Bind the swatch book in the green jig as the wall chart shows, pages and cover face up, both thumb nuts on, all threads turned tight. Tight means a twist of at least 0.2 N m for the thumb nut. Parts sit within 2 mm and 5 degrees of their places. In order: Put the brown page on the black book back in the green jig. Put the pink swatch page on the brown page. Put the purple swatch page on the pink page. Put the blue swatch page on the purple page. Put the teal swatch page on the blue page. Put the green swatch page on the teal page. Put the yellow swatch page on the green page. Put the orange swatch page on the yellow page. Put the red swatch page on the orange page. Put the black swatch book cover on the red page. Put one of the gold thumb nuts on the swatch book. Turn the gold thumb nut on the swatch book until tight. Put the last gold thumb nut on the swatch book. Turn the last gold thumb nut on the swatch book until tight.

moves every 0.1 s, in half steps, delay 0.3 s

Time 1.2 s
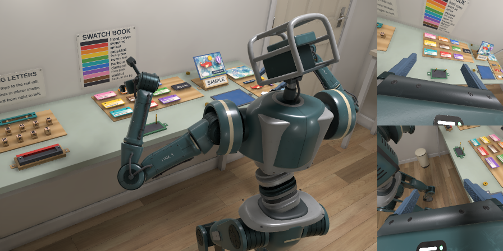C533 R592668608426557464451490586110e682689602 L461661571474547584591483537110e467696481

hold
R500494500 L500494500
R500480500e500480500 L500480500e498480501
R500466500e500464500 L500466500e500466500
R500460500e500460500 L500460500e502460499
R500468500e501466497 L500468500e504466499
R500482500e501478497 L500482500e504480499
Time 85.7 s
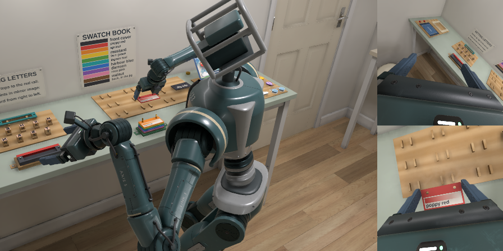C533 R464706633470585543583501556099e537648655 L419652457418547533528483595110e493687405

R514518431
R510524457
R504528480
R502518493
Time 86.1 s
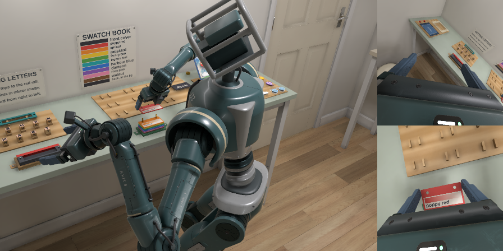C533 R469707609470585544583500556099e522647649 L419652457418547533528483595110e493687405

hold
hold
hold
R500502500
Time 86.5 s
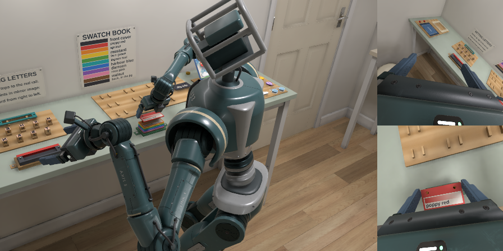C533 R470712603471585544583500555099e516650646 L419652457418547533528483595110e493687405

R500504500
R500506500
R500508500
R500510500
R500510500
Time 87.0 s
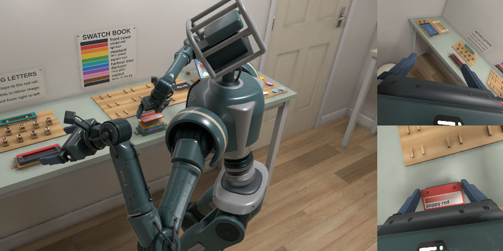C533 R470712603471585544583500556099e516650646 L419652457418547533528483595110e493687406

R500510500
R500508500
R500508500
R500510500
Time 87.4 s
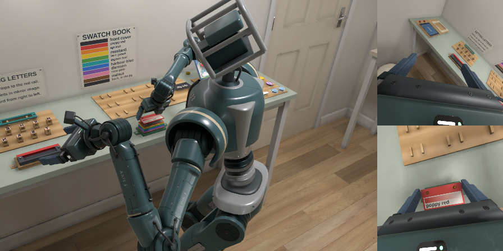C533 R470714603470585544583500556099e515651646 L419652457418547533528483595110e493687406

R500510500
R500508500
R500506500
hold
